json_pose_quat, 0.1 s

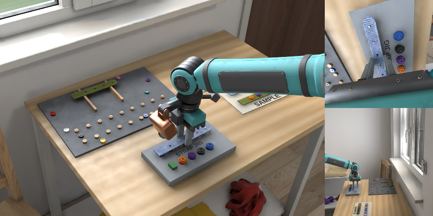R 548 4 44, 0 0 -100, -95 30 0, 27. Base. Camera 91 809 923, 43 -64 -64, -81 -59 4
{"arm": {"position": [0.548, 0.004, 0.044], "rotation": [0.001, 0.592, -0.806, 0.000], "gripper": 0.027}, "base": [0.000, 0.000, 0.000]}

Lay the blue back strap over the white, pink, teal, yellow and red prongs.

{"arm": {"gripper": 0.042}}
